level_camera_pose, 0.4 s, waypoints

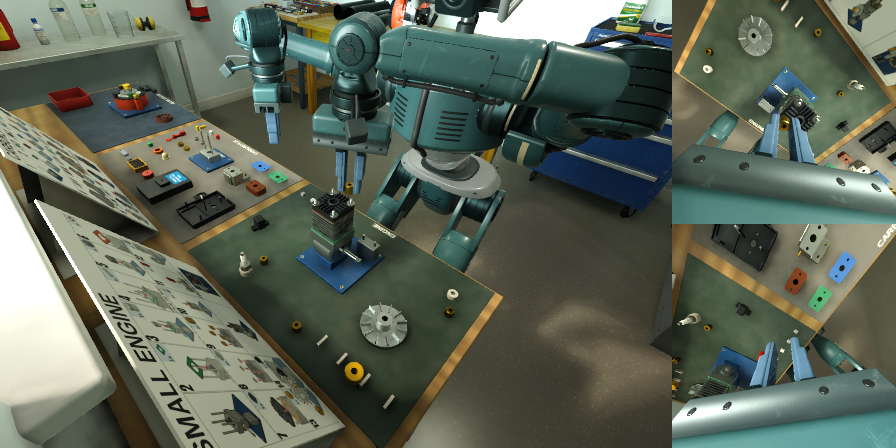R -130 341 680, 1 100 0, -2 0 100, 20. L 29 311 449, 0 100 -1, -97 0 25, 15. Base. Camera 528, 1 67 75, 100 -2 0
R468585420501600500498500600020 L507578362500600499403500525015 B500500500

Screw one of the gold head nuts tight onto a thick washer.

L509583368500600500403500525009
